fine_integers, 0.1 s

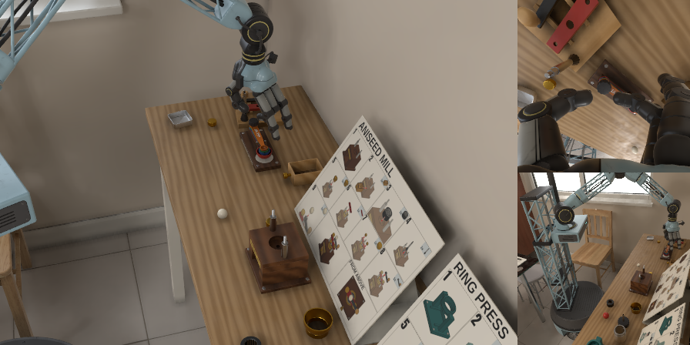R 841 51 82, 1 1 -100, 27 -96 -1, 31, tips 0 -30 157, 30 98 175, 0 25 159, -30 100 174. Camera -75 -1192 1156, 46 61 -64, 80 -59 1
84103,5054,8228,-31058,-4237,-94,3122,0,-2957,15728,3034,9762,17466,0,2495,15931,-3034,10017,17379

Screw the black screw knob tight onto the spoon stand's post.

82508,5118,11709,-30686,-6817,-802,5197,0,-4057,16428,3034,11448,16511,0,3795,16431,-3034,11617,16379
